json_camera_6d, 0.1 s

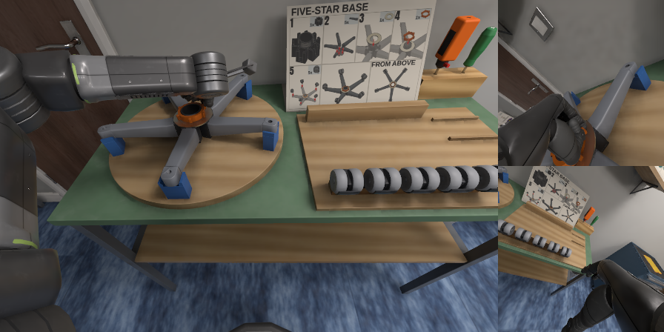R 437 89 117, 7 66 75, 37 -71 60, 96, tips 15 -12 123, 21 106 124, 4 106 125, -13 107 122, -28 104 102. L -130 -178 618, -10 42 90, 48 81 -33, 0, tips 21 -44 80, 17 -52 126, 6 -43 74, -10 -40 67, -22 -38 60. Base. Head 22 39. Camera 430, -7 -66 -75
{"right": {"position": [0.437, 0.089, 0.117], "rotation": [-0.928, -0.233, 0.290, 0.366, -0.714, 0.597], "gripper": 0.096, "thumb": [0.015, -0.012, 0.123], "index": [0.021, 0.106, 0.124], "middle": [0.004, 0.106, 0.125], "ring": [-0.013, 0.107, 0.122], "little": [-0.028, 0.104, 0.102]}, "left": {"position": [-0.130, -0.178, 0.618], "rotation": [0.874, -0.396, 0.281, 0.476, 0.815, -0.331], "gripper": 0.000, "thumb": [0.021, -0.044, 0.080], "index": [0.017, -0.052, 0.126], "middle": [0.006, -0.043, 0.074], "ring": [-0.010, -0.040, 0.067], "little": [-0.022, -0.038, 0.060]}, "base": [0.000, 0.000, 0.000], "head": [0.380, 0.676]}

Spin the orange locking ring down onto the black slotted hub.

{"right": {"position": [0.437, 0.089, 0.117], "rotation": [-0.928, -0.233, 0.291, 0.366, -0.715, 0.596], "gripper": 0.096, "thumb": [0.015, -0.012, 0.123], "index": [0.021, 0.106, 0.124], "middle": [0.004, 0.106, 0.125], "ring": [-0.013, 0.107, 0.122], "little": [-0.028, 0.104, 0.102]}, "left": {"position": [-0.121, -0.157, 0.597], "rotation": [0.875, -0.395, 0.280, 0.475, 0.815, -0.332], "gripper": 0.000, "thumb": [0.021, -0.044, 0.081], "index": [0.017, -0.050, 0.126], "middle": [0.006, -0.043, 0.074], "ring": [-0.010, -0.040, 0.067], "little": [-0.022, -0.038, 0.060]}, "base": [0.000, 0.000, 0.000], "head": [0.379, 0.675]}
